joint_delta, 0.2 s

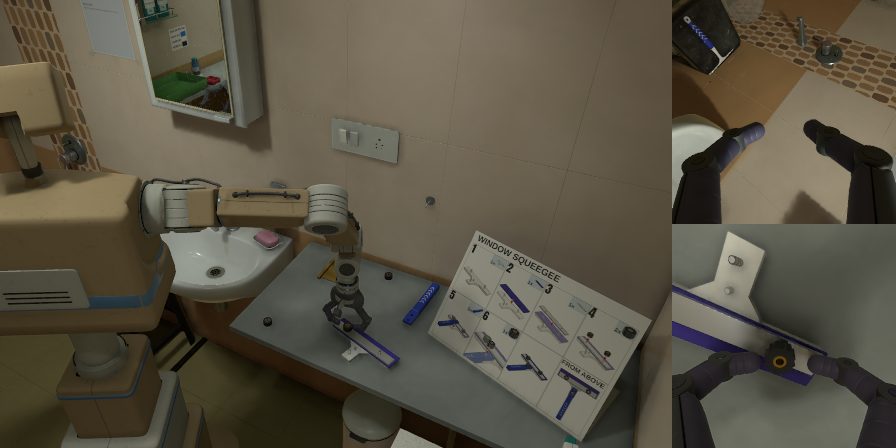R joints 58 99 -112 92 -36 3 18, 115 -626 26, 0 1 -100, 42 91 1, 38, tips 0 -27 130, 0 27 131. L joints 19 46 -37 139 7 -85 -103, 452 286 271, 86 9 -51, 42 46 78, 35, tips 0 26 146, 0 -25 146. Torso joints 607. Base. Camera -891 -566 1076, 82 -3 -57, -4 -100 -1

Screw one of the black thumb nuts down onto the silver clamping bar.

R463501524504516503240501t500500500i500500500 L499500501500501500498499t500500500i500500500 B500500500
